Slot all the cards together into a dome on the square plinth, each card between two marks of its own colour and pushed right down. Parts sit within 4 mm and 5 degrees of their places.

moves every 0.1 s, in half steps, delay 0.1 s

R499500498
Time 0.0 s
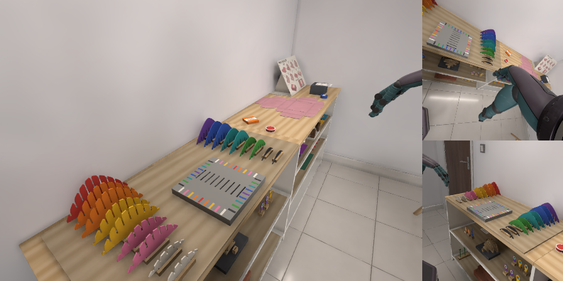C529 R607555361500600500448500585096t515488623i521606624m504606625r487607622l472604602e617441277

B502498501
B509492502
B518485504
B527477507
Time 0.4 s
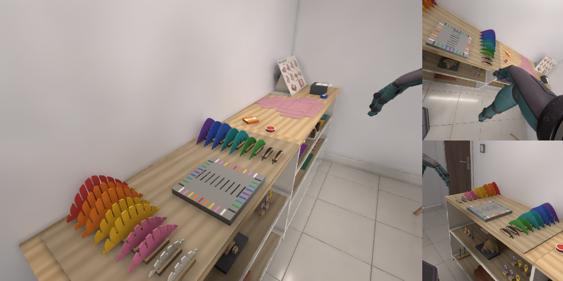C529 R607555365500600500447500585096t515488623i521606624m504606625r487607622l472604602e618442282

B535471509
B542465511
R501500504 B546462512
B548459512
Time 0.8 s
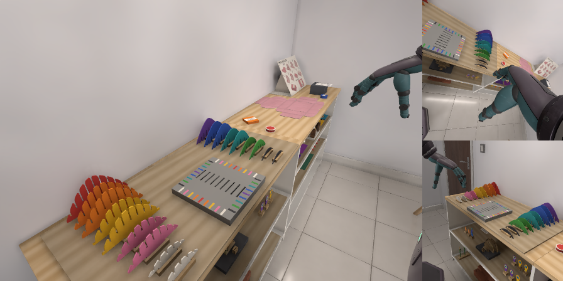C529 R606555392500600500444500583096t515488623i521606624m504606625r487607622l472604602e620442305

B550458512
B550459513
B547461513
B543464511
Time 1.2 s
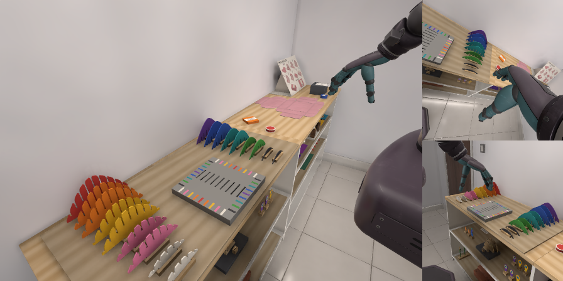C529 R605555417500600500441500581096t515488623i521606624m504606625r487607622l472604602e621441334

B538468510
B532473508
B524479506
B515487504
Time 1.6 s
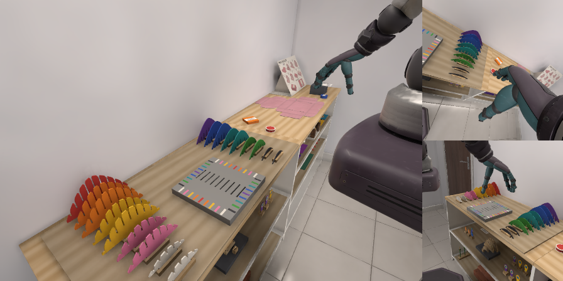C529 R603555437500600500439500579096t515488623i521606624m504606625r487607622l472604602e622441353

B506495502
hold
hold
hold
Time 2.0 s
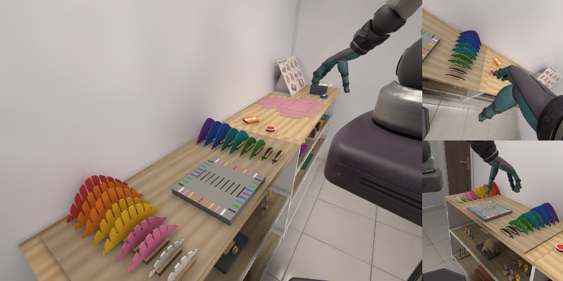C529 R603555437500600500439500579096t515488623i521606624m504606625r487607622l472604602e622441355

hold
hold
hold
hold
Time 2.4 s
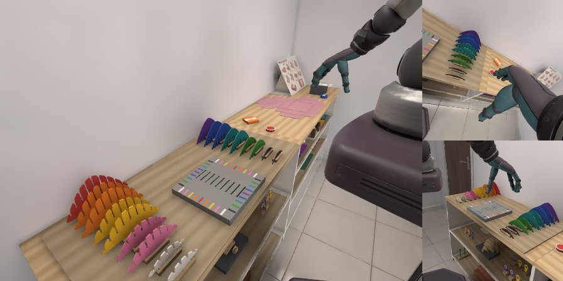C529 R603555438500600500439500579096t515488623i521606624m504606625r487607622l472604602e622441355

hold
Ri501500500r500494501l500499500
Ri502500500m501500500r500467498l502482507
Rm502500500r502438474l505451500
Ri502500500m502500500r502443453l507437475
Rr503467451l505454453
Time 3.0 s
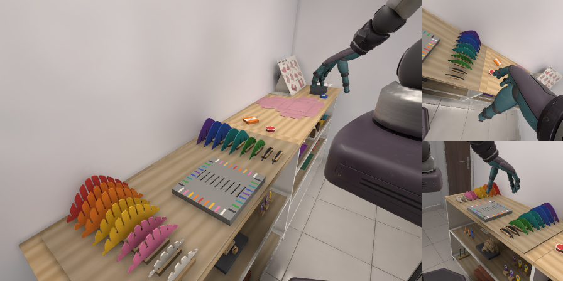C529 R603555438500600500439500579096t515488623i523605624m506606625r488547599l476557603e622441355

Rr502492471l503482460
Rl500499479
Rl501500496
R491500490t500510501i500486501m500489500r500501495l501501496
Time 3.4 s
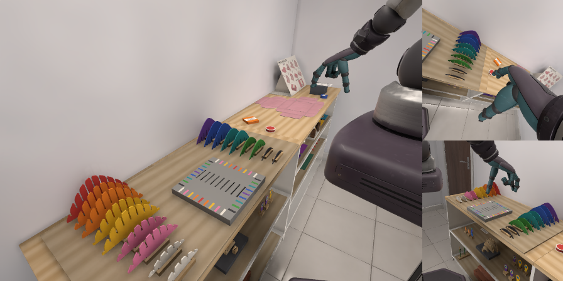C529 R603555438500600500439500579096t515488623i524605624m506606625r490539570l478538562e622441355

R469502471t500512501i500485501m500488500
R461504463t500513501i500487500m500488500
R469504471t500512500i500489500m500488500r500500499
R486502485t500513500i500488500m500488500
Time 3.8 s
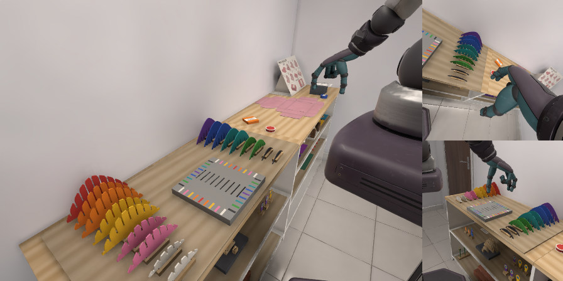C529 R598555433500600500439500579073t515502624i524589625m506592625r490540566l479539559e620440353

Rt500512500i500488500m500488500
Rt500512500i500489500m500488500
Rt500511500i500488500m500488500
Rt500510500i500488500m500488500
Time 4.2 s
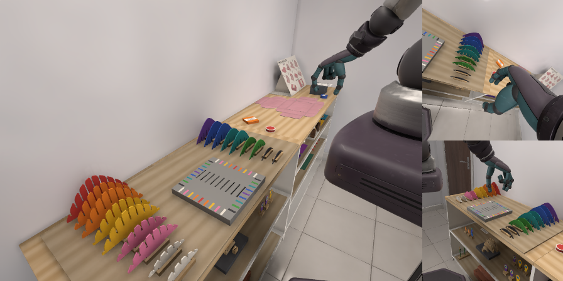C529 R597556433500600500439500579047t515515624i524575626m506579625r490540566l479539559e620440352

Rt500509500i500488500m500488500
R499498498t500510500i500494500m500488500
Rt500510500i500495500m500495500
Rt500504500m500496500
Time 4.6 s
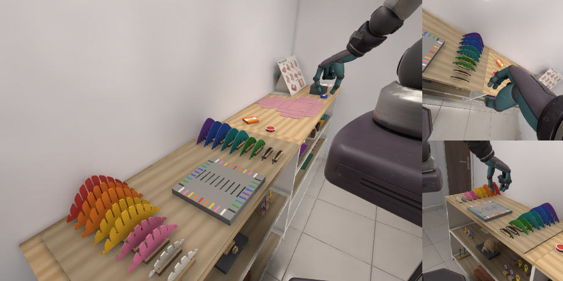C529 R597555432500600500439500579020t515528625i524563626m506563626r490540566l479539559e620440352

Rt500504500
Rt500503499i500497499m500496499
Rt500502500i500500499m500499500
Rt500501500i500501500
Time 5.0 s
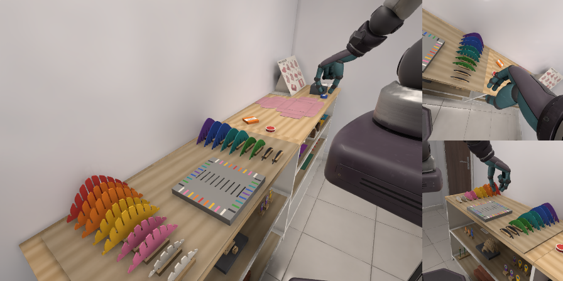C529 R597555432500600500439500579013t515532624i524560625m506561625r490540566l479539559e620440352

hold
R497500497
R489500497498498501500
R476502494495496504500i500499500
R462504492491492505500
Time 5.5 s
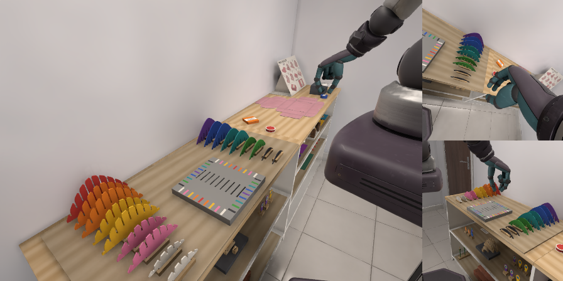C529 R596555432500600499439500579014t515532624i524562625m506561626r490540566l479539559e619440353

R448508485489490505500e505506517
R434510481485486506500e506508521
R422512472481484507500e506510528
R411512465477482508500e500510535
